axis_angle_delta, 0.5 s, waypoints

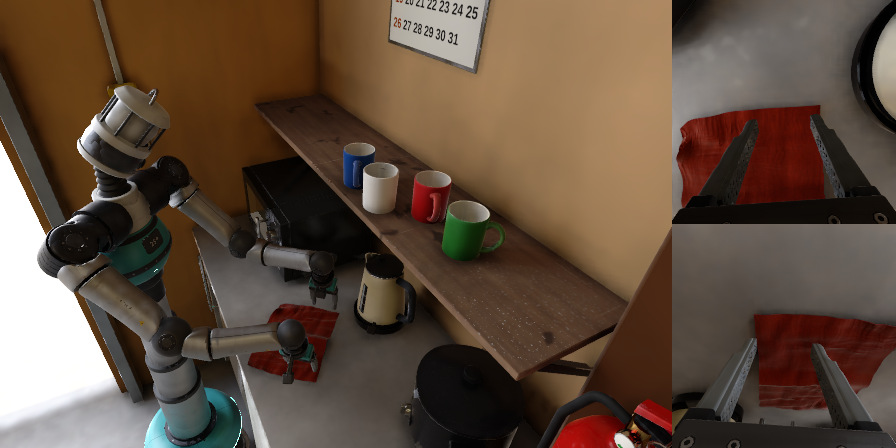R 490 -20 62, -4 34 -94, -100 -4 3, 61. L 473 230 54, -6 25 -97, 100 3 -6, 59. Camera 790 -709 1055, -23 79 -57, 96 29 0

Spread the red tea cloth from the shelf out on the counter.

right position: -3.6 0.5 -0.6; rotation: -0.42 -0.91 0.05 0.7; gripper: 6.4
left position: -3.3 -0.3 -0.7; rotation: 0.23 -0.97 0.01 0.9; gripper: 6.5
